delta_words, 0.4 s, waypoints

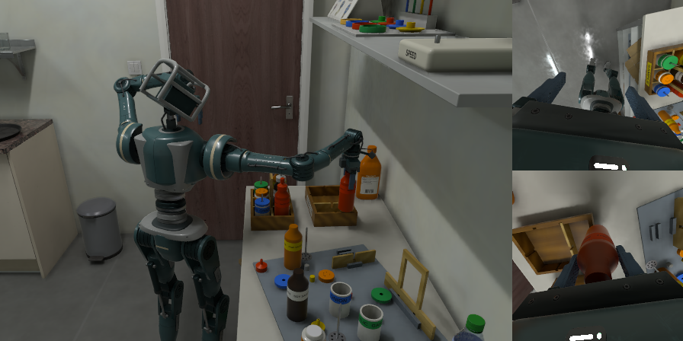R 390 757 1556, -1 100 0, 9 1 -100, 66. L -326 567 1867, 0 100 0, 92 0 -40, 110. Base. Camera 982, 0 41 91, 100 1 0

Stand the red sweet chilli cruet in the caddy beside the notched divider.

R right 2 down 14 away 60 cw 2 close 4 L left 1 down 1 tipaway 0 B500500500
